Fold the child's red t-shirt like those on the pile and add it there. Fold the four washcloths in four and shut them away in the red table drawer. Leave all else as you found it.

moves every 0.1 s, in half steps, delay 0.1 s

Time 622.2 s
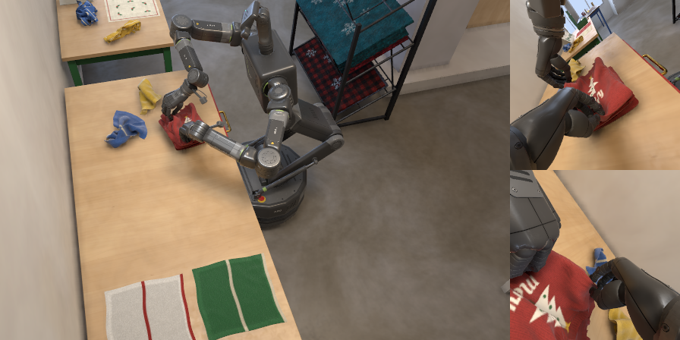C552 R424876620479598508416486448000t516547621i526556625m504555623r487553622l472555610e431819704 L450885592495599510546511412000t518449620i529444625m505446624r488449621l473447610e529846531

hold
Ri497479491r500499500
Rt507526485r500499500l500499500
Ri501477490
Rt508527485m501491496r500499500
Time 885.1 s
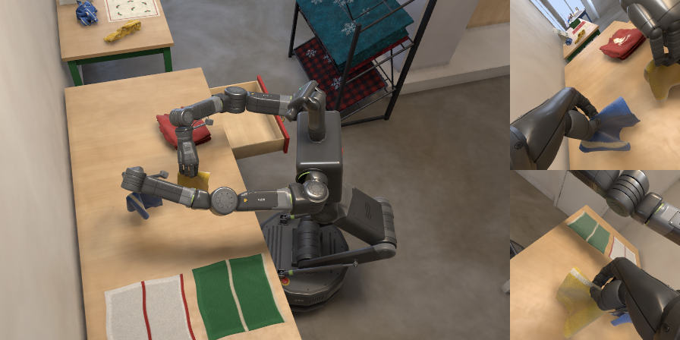C552 R457859527501600498526498404000t515547620i516562626m504560625r487554621l472556609e496834605 L410856504499600502529503404000t516456622i516441626m504442626r488448622l472446610e488826471

hold
hold
hold
hold
hold
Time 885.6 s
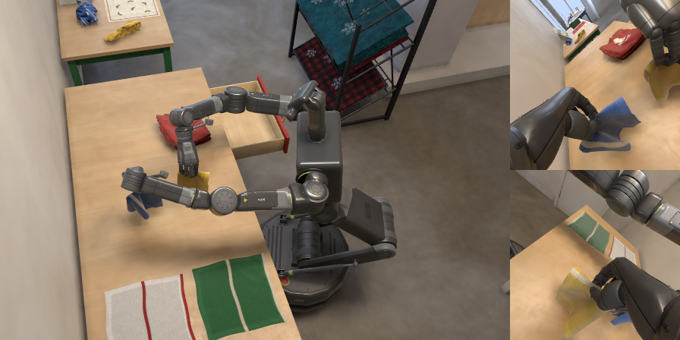C552 R457859527501600498526498404000t515547620i516562626m504560625r487554621l472556609e496834605 L410856504499600502529503404000t516456622i516441626m504442626r488448622l472446610e488826471

hold
hold
hold
hold
hold
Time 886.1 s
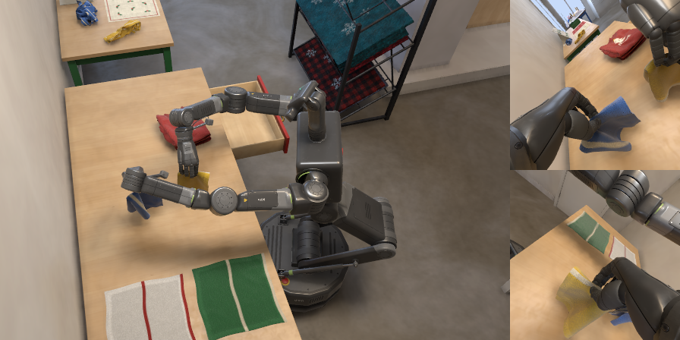C552 R457859527501600498526498404000t515547620i516562626m504560625r487554621l472556609e496834605 L410856504499600502529503404000t516456622i516441626m504441626r488448622l472446610e488826471

hold
hold
hold
hold
hold
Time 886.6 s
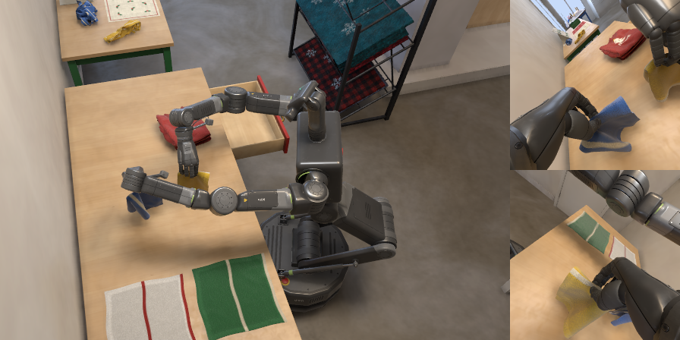C552 R457859527501600498526498404000t515547620i516562626m504560625r487554621l472556609e496834605 L410856504499600502529503404000t516456622i516441626m504441626r488448622l472446610e488826471

hold
hold
hold
hold
hold
hold
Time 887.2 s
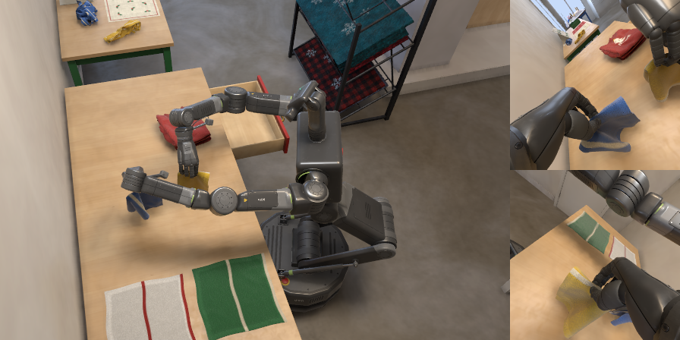C552 R457859527501600498526498404000t515547620i516562626m504560625r487554621l472556609e496834605 L410856504499600502529503404000t516456622i516441626m504441626r488448622l472446610e488826471

hold
hold
hold
R502496508498506501500 L511492498500494500500
R504494514498512501500 L521488492500486500500e514518436
R505492525498520501500 L533484485501476502500e524526403
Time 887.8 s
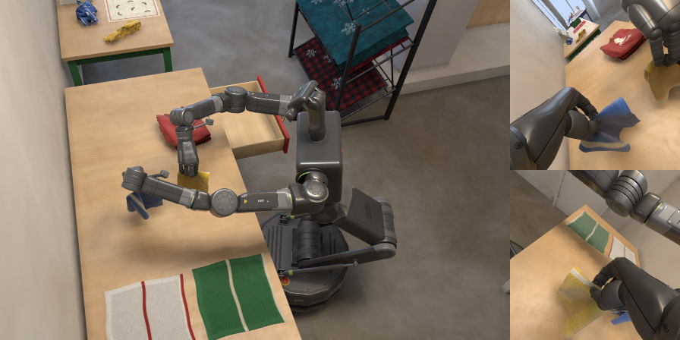C552 R456859528500600498524498403000t515547620i516562626m504560625r487554621l472556609e496834606 L410855503499600502531503405000t516456622i516441626m504441626r488448622l472446610e488827469

R507492528498526501500 L542482480502470503500
R506492531498530501500 L546478480504466502500
R507492533497530499500 L545476483504466502500
R506492534497530499500 L544476484504466502500
R506492534498530501500t505525486 L543476482502466503500
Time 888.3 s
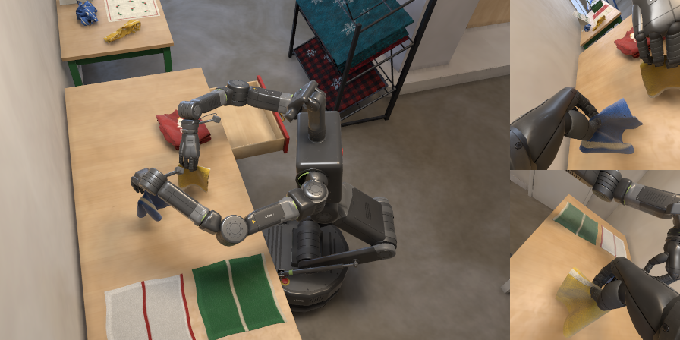C552 R458857536499600496499496400000t515547620i516562626m504560625r487554621l472556609e499836620 L421851498495600503557505418000t515456622i516441626m505441626r488448622l472446610e498832443

R505492532498530501500 L543476479504466502500
R505490532498530501500 L544476481504466502500
R505490532496530500500r500499500 L543476482504466502500
R506492534496530500500 L543478482504464502500e535488461
R506492534498530501500 L542478480504466502500e534486464
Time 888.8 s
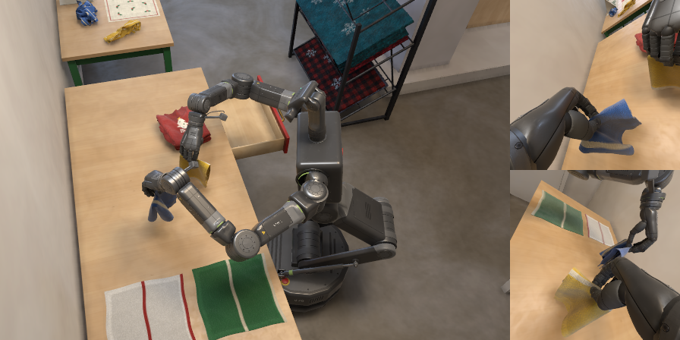C552 R458855542498600494476494403000t514547620i516562626m504560625r487554621l472556609e502835629 L430846493492600504576509436000t515456622i516441626m505441626r488448622l472446610e506832432

R507492533498530501500 L543476479501466502500
R507492533498530501500l500499500 L543478479501466502500m500513494
R505492532498530501500e520488535 L542476480502464503500
R505492532498530501500e521486532 L543478482504464502500
R506492531497528499500e519488528 L541478483504466502500
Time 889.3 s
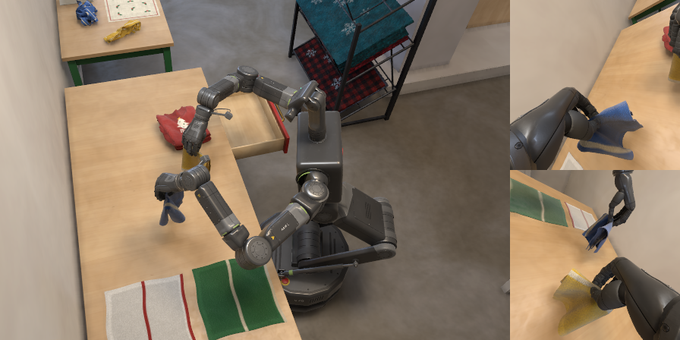C552 R459854550495600494452492412000t514547620i516562626m504561625r487553621l472555609e507834638 L439841488488599504591512461000t514456622i516441626m504441626r488448622l472446610e514829424

R506492526497524499500 L535482484501472502500
R503494521500518500500 L526486489501480502500
R503494512500510500500 L515490494500488500500
L506494499
hold
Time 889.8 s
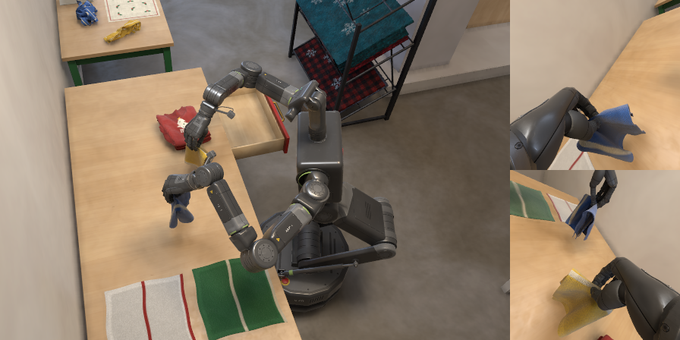C552 R460853555495600493439492421000t514547620i516562626m504561625r487553621l472555609e510832643 L446838485486599503597514479000t514456622i516441626m504441626r488447622l472446610e519828420

hold
hold
hold
hold
hold
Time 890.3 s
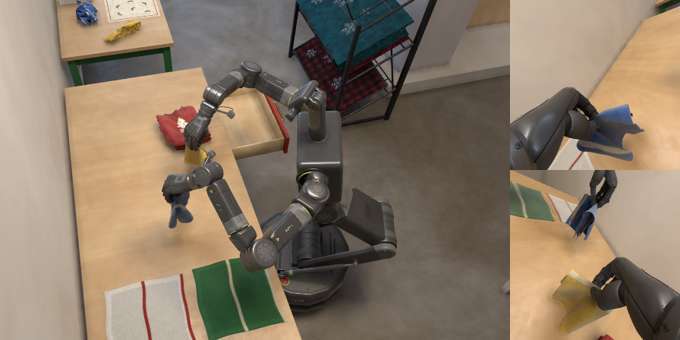C552 R460853555495600493439492421000t514547620i516562626m504561625r487553621l472555609e510832643 L445838485487599503597514479000t514456622i516441626m504441626r488447622l472446610e518827421

R501498502 B499499500
B494494500
B486486501
R507496505 B476477502
B468469502
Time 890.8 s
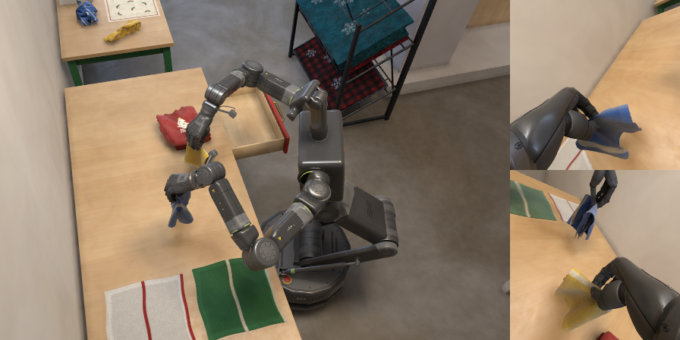C552 R463853557495600494439492421000t514547620i516562626m504561625r487553621l472555609e513832646 L449839487487599503597513479000t514456622i516441626m504441626r488447622l472446610e521827423

B461463502
B456458502
B453455502
B453455502
B454456502
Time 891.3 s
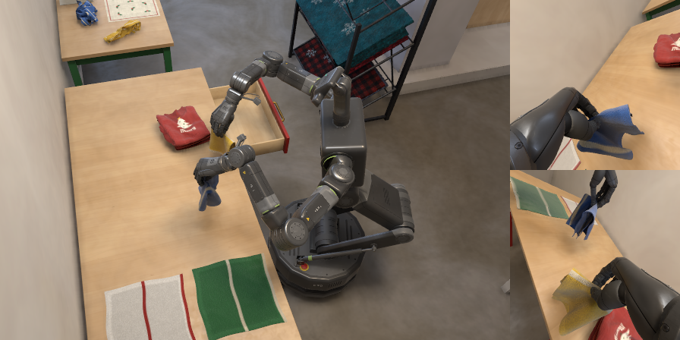C552 R487853576495600493440491420000t514547620i516562626m504561625r487553621l472555609e535832663 L474838506486599503597514480000t514456622i516441626m504441626r488447622l472446610e544827441

B457459502
B462464502
B469470502
B477477502
B486486501
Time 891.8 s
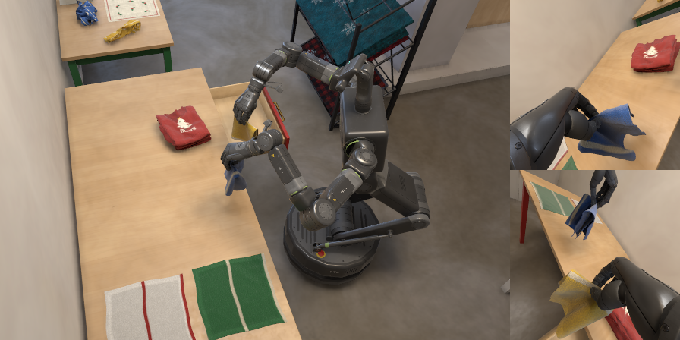C552 R510853595495600493441491420000t514547620i516562626m504561625r487553621l472555609e559832684 L497838524486599502597514481000t514456622i516441626m504441626r488447622l472446610e570827461

B494494500
B500492501
B502481503
B502467504
B502455505
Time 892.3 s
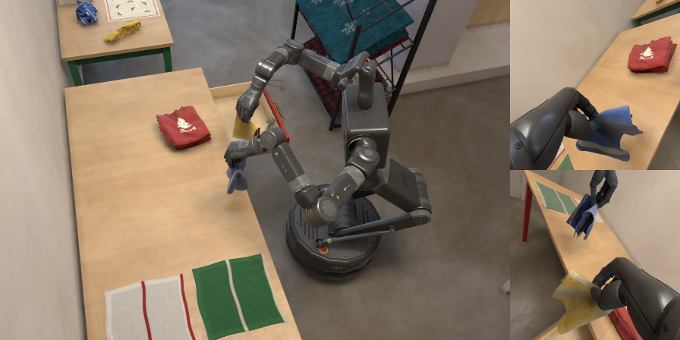C552 R510853598495600494441492419000t514547620i516562626m504561625r487553621l472555609e560832688 L498839527487599503597514481000t514456622i516441626m504441626r488447622l472446610e572827466

B503445506
B504438508
B504436509
B504437508
B504440507
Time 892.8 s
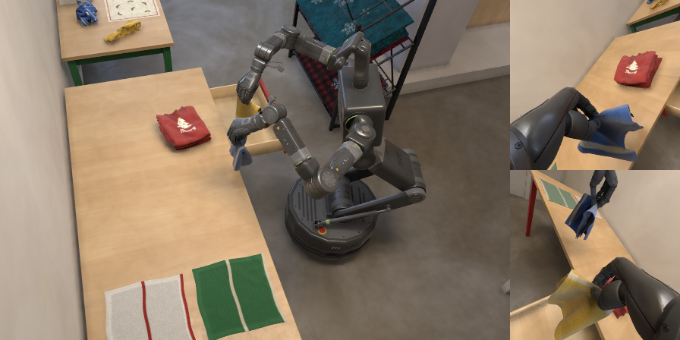C552 R510853630495600493443491418000t514547620i516562626m504561625r487553621l472555609e557832721 L500838560486599502598514484000t514456622i516441625m504441626r488447622l472446610e576827499

B504444507
B503453506
B502464505
B501476503
B501490502
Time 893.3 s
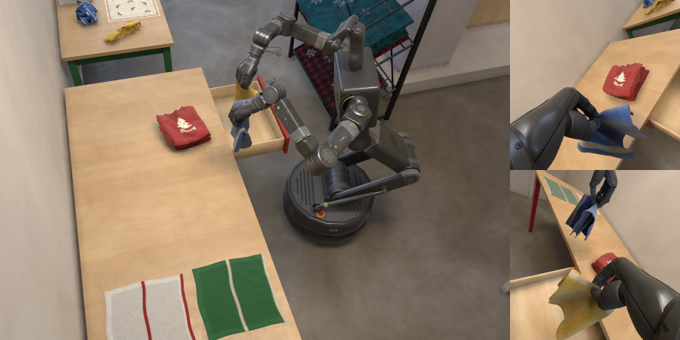C552 R509853650495600492445491417000t514547620i516562626m504561625r487553621l472555609e554832740 L500838580486599501598514486000t514456622i516441625m504441626r488447622l472446610e577827519

hold
hold
hold
hold
hold
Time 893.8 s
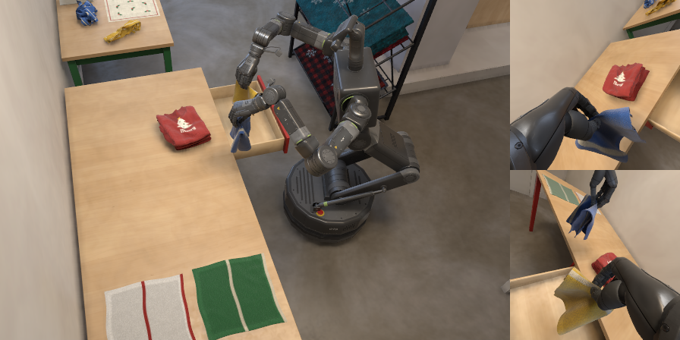C552 R509853650495600493445492417000t514547620i516562626m504561625r487553621l472555609e553832742 L500838579486599502598514486000t514456622i516441625m504441626r488447622l472446610e578827521

hold
hold
hold
hold
hold
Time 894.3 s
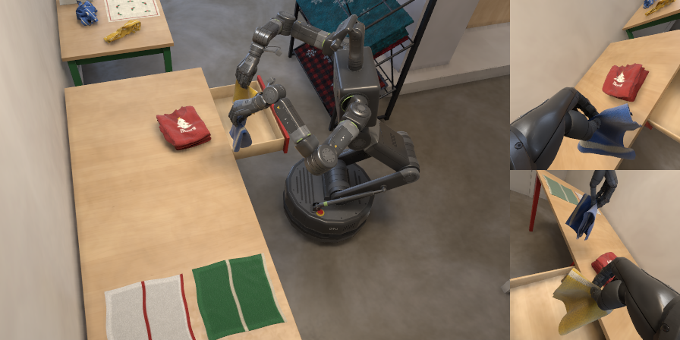C552 R509853650495600493445492417000t514547620i516562626m504561625r487553621l472555609e553832742 L500838579486599502598514486000t514456622i516441625m504441626r488447622l472446610e578827521

hold
hold
hold
hold
hold
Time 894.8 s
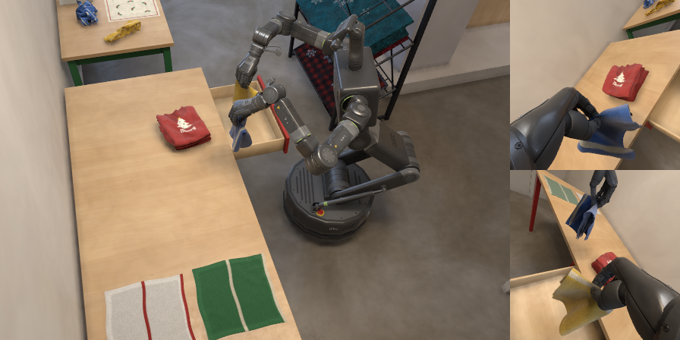C552 R509853650495600493445492417000t514547620i516562626m504561625r487553621l472555609e553832742 L500838579486599502598514486000t514456622i516441625m504441626r488447622l472446610e578827521

hold
hold
hold
hold
hold
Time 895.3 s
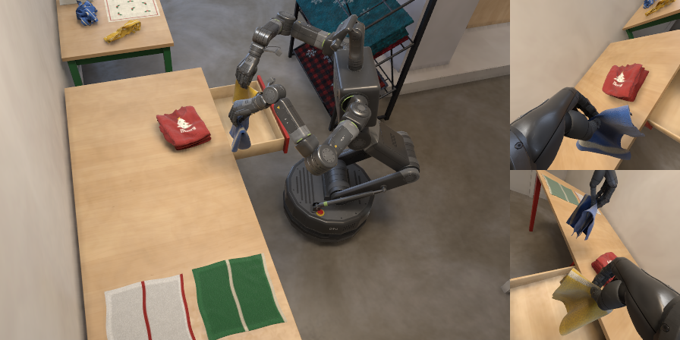C552 R509853650495600493445492417000t514547620i516562626m504561625r487553621l472555609e553832742 L500838579486599502598514486000t514456622i516441625m504441626r488447622l472446610e578827521

hold
hold
hold
hold
hold
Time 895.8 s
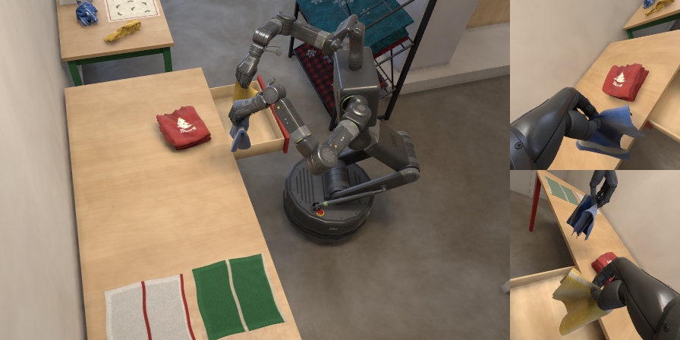C552 R509853650495600493445492417000t514547620i516562626m504561625r487553621l472555609e553832742 L500838579486599502598514486000t514456622i516441625m504441626r488447622l472446610e578827521

hold
hold
R493500520498506501500
R481502539498514501500
R466506564499522503500
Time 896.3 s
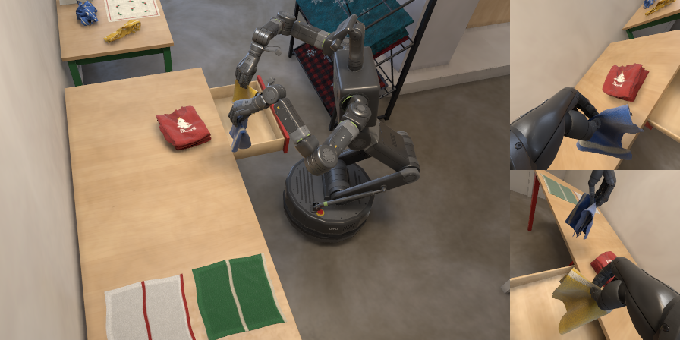C552 R508853652495600493443491418000t514547620i516562626m504561625r487553621l472555609e554832743 L500838579486599502598514486000t514456622i516441625m504441626r488447622l472446610e578827521

R458510578498528504500
R453516583498532504500
R455520577498532504500
R457524569498532504500
R460524563498532504500
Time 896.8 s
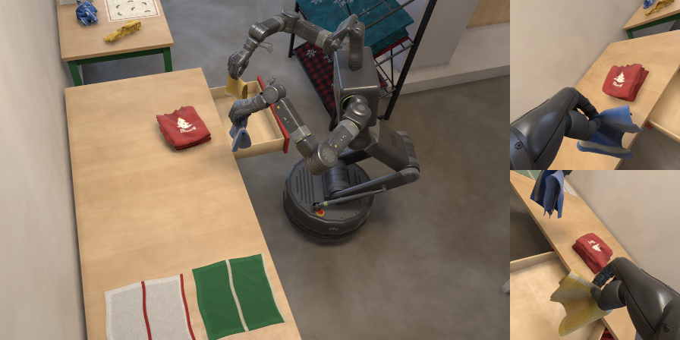C552 R496858672490599493424488436000t513547620i516562626m504561626r487553621l472555609e561836753 L500838580486599502598514486000t514456622i516441625m504441626r488447622l472446610e578827521

R463528556498532504500e515508517
R465528548498532504500e513506514
R468530537498530504500
R471532526498530504500
R474536515499530505500
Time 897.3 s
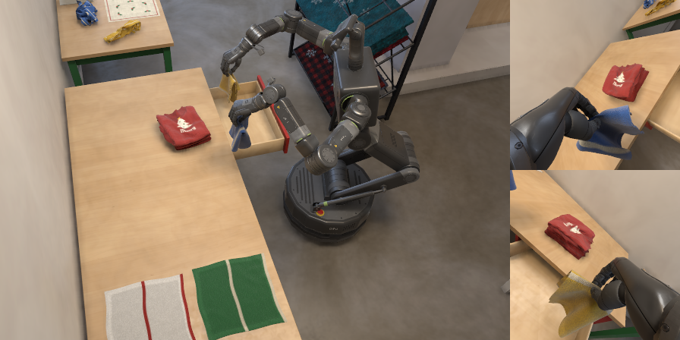C552 R488865682486599493411485456000t513547620i516562626m504561626r487553621l472555609e564838756 L500838580486599502598514486000t514456622i516441625m504441626r488447622l472446610e578827521

R478538506498526508500
R478542499495516512500
R480548493495506515500
R480554493496502516500
R481558495494500517500
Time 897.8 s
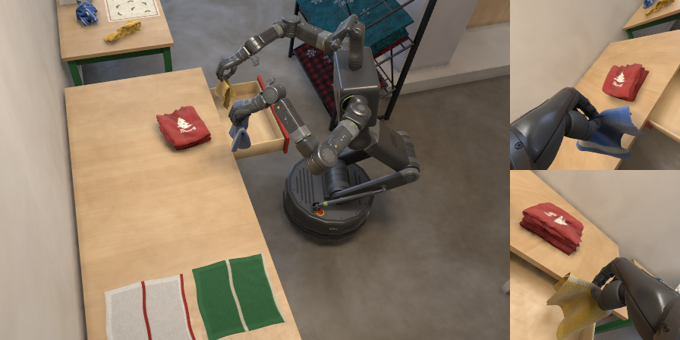C552 R481876682477597493408476471000t513547620i516562626m504561626r487553621l472555609e564844756 L500838579486599502598514486000t514456622i516441625m504441626r488447622l472446610e578827521

R484560496494500517500
R489558497494500517500e510540501
R495550496495500515500
R499546498497500511500m501487494
R501540502498500508500
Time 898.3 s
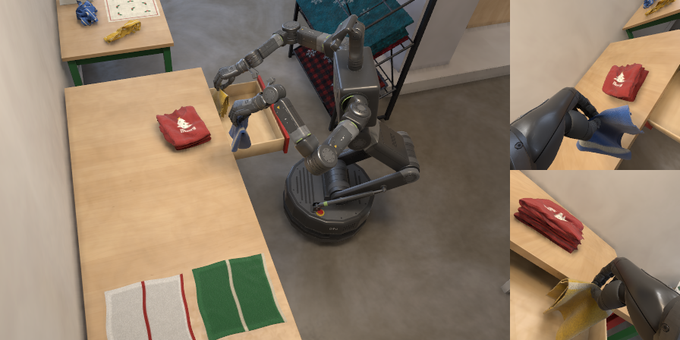C552 R478890681464593489412463472000t513547620i516562626m504561626r487553621l472555609e566854756 L500838579486599502598514486000t514456622i516441625m504441626r488447622l472446610e578827521

R503538501498500508500
R504532502
R505528501
R512520505
R522520506
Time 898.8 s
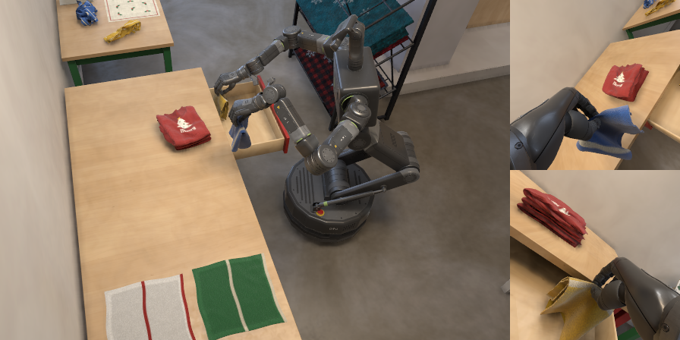C552 R478898681461591488413459472000t513547620i516562626m504562626r487553621l472555609e568861756 L500838580486599502598514486000t514456622i516441625m504441626r488447622l472446610e577827521

R532516511501500497500
R539514515
R538508513501500497500
R531504510
R518500503501500497500
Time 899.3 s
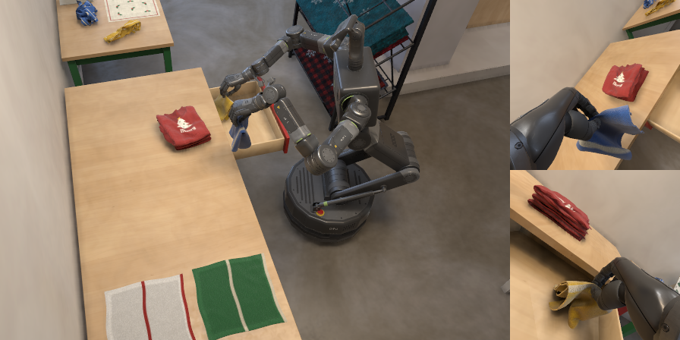C552 R486902684462592488413460472000t513547620i516562626m504562626r487553621l472555609e573863759 L500838580486599502598514486000t514456622i516441625m504441626r488447622l472446610e577827521

hold
R501498502
hold
hold
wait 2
R508492502501500497500
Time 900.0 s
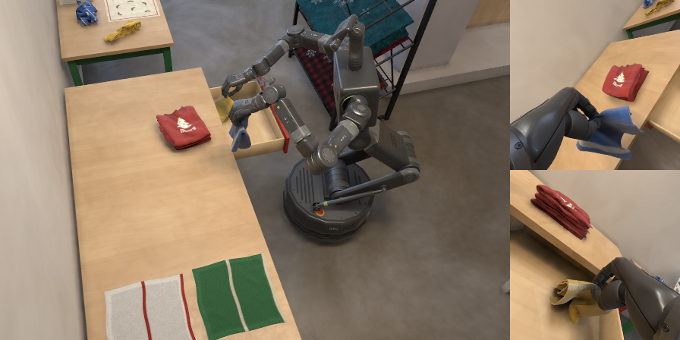C552 R487903684463592488412461472000t513547620i516562626m504562626r487553621l472555609e574862760 L500838580486599502598514486000t514456622i516441625m504441626r488447622l472446610e577827521

R514486504501500495500
R520480507502500492500e499474510
R527478507503500489500
R528478509505500488500
R531484510505500485500
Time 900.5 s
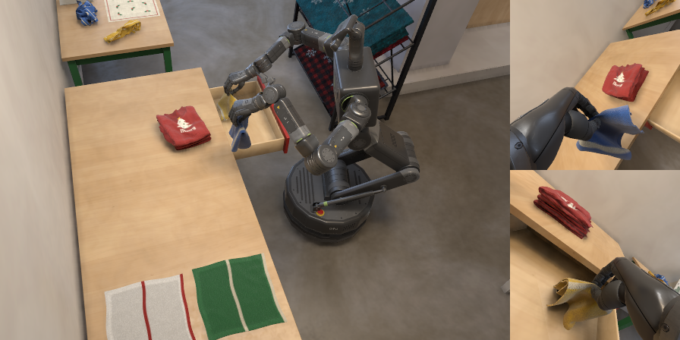C552 R492899686470595490410468471000t513547620i516562626m504561626r487553621l472555609e574857763 L500838580486599502598514486000t514456622i516441625m504441626r488447622l472446610e577828521

R529490511505500485500
R528492509504500486500
R528498509503500489500
R530502508503500489500
R531508510503500489500
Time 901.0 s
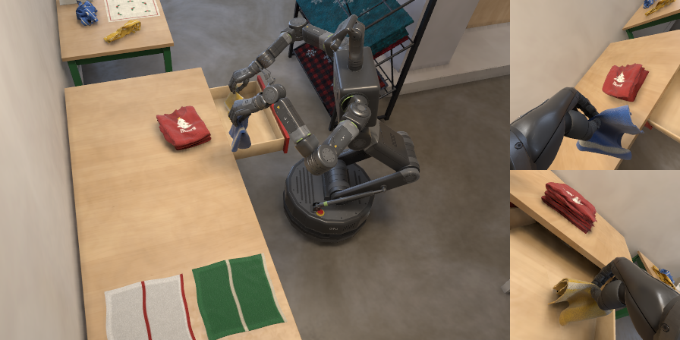C552 R498898688479598493407478470000t513547620i516562626m504561626r487553621l472555609e575854764 L500838579486599502598514486000t514456622i516441625m504441626r488447622l472446610e577828521

R529510511504500491500
R531516510504500491500
R530518508503500489500
R525518506504500491500
R517514506503500494500
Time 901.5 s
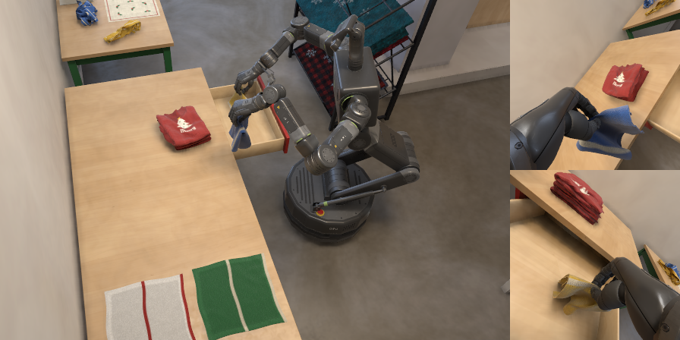C552 R506902690489599496405488470000t513547620i516561626m504561626r487553621l472555609e578854766 L500838580486599502598514486000t514456622i516441625m504441626r488447622l472446610e577828521

R511508503
hold
hold
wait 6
R500482496500496500500 L508498493
R498464489500492500500 L513498483500502500500
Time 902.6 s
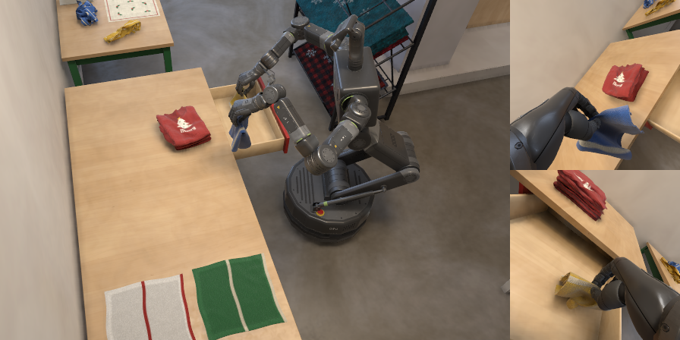C552 R507903691490599497406490469000t513547620i516561626m504561626r487553621l472555609e578854766 L500838579486599502598514486000t514456622i516441625m504441626r488447622l472446610e578828521

R496442481500488500500e485472495 L521498469500504500500
R498430473500484500500e483468494 L526498462500506500500
R499428466500480500500e478468490 L527498459
R502438460500476500500 L526498462500504500500
R503442454498470501500 L523498464
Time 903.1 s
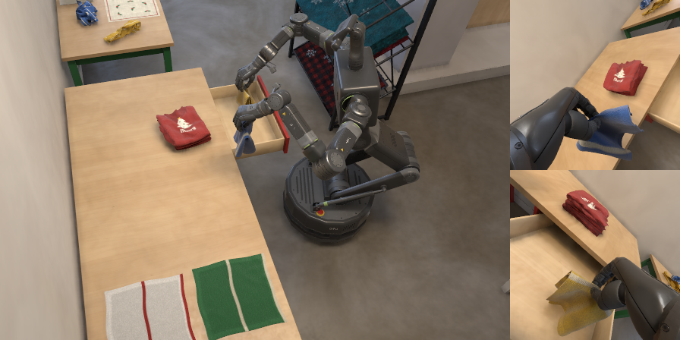C552 R507890685490599496410490458000t513547620i516562626m504561626r487553621l472555609e575848765 L505838572486599502598514483000t514456622i516441625m504441626r488447622l472446610e584829517

R505444449498464501500 L524498465500502500500
R510446441498462501500 L523498468
R511450436498462501500 L523496468500502500500
R514452429498462501500 L521496469
R515456426498462501500 L521496469500502500500
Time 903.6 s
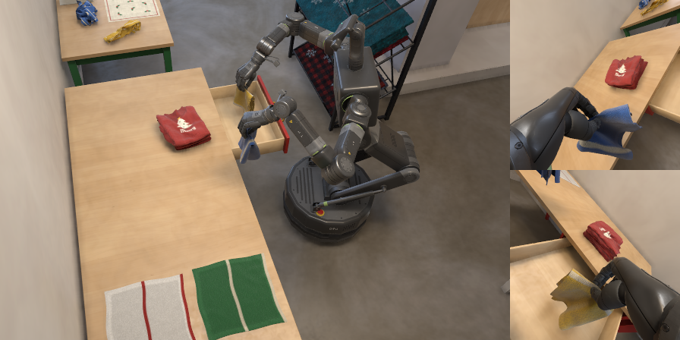C552 R508877670491599492427488433000t514547620i516562626m504561626r487553621l472555609e568844760 L510838563487599502597514481000t514456622i516441625m504441626r488447622l472446610e593830513

R517462423498464501500e459484457 L520498470500502500500
R517466423497464502500e459486454 L521498472
R518474424497464502500 L521498472500502500500
R520480423498462501500 L520496475
R521488425498464501500 L520496475500502500500
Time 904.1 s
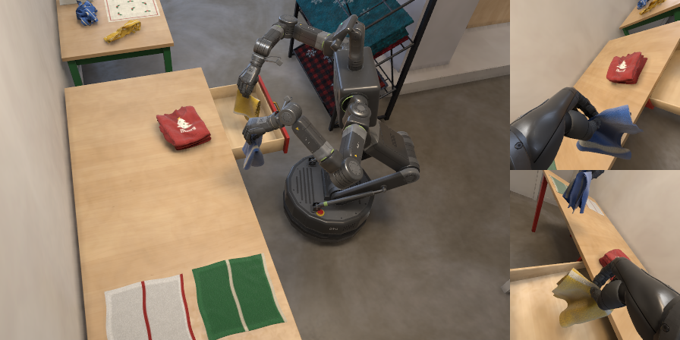C552 R512869649494599488454487412000t514547620i516562626m504561626r487553621l472555609e556841747 L515838555487599503597514479000t514456622i516441625m504441626r488447622l472446610e602832510

R521494425497464502500 L520498475500504500500
R523498424496466500500 L523500475500504500500
R524500421496466500500 L523500475500504500500
R526500418496468500500i504476490e470506429 L524502477500504500500
R527502415496468500500e473506430 L523502475500506500500
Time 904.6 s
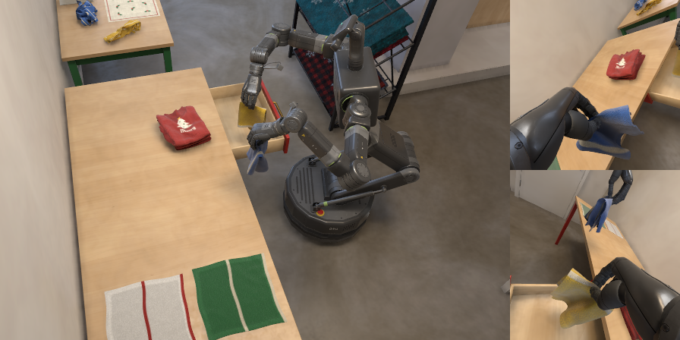C552 R517868631497599485479484403000t515547620i517562626m504561626r487553621l472555609e549843735 L520839549487599503596514477000t514456622i516441625m504441626r488447622l472446610e608833508

R526502418496468500500 L524504477
R525504420496466500500t501526485i490479491m500488495r500499500 L522504478500504500500
R524504426494466501500t502526485i489482492l500499500 L518502480500504500500
R522504431494468501500i492480491 L517502481500506500500
R520506440494470501500i498477490 L515500482
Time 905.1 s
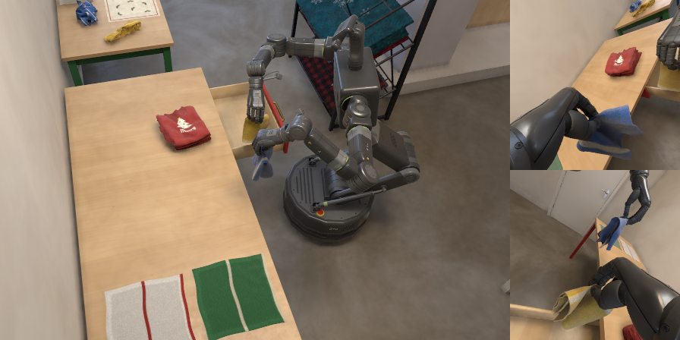C552 R523870611502598481507481402000t514548620i522560626m503559625r487553621l472555609e544845716 L524840543487599504595514473000t514456622i516441625m504441626r488447622l472446610e616833507

R518514448493472500500t506525485m501488495 L512500484500504500500
R515534459487478498500i499476490 L508498486
R511554468486482496500 L507498489
R508560479487488498500t506526485r500499500e511548480 L507496492
R507550484490492499500i495476490m502488494l500499500e510536485 L504496495
